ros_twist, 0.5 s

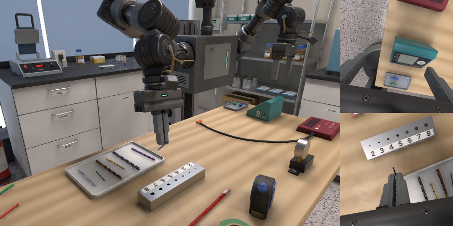R 465 -672 934, 24 -10 -96, -12 -99 8, 2. L 482 -65 1017, 0 0 -100, 0 -100 0, 110. Camera 850 -1012 1192, -68 65 -35, 69 73 1

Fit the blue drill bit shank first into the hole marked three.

right_twist: {linear: {x: 0.057, y: 0.014, z: 0.009}, angular: {x: -0.09, y: -0.68, z: -0.08}}
right_gripper: {position: 0.003}
left_twist: {linear: {x: 0.000, y: 0.000, z: 0.000}, angular: {x: 0.00, y: 0.00, z: 0.00}}
left_gripper: {position: 0.110}
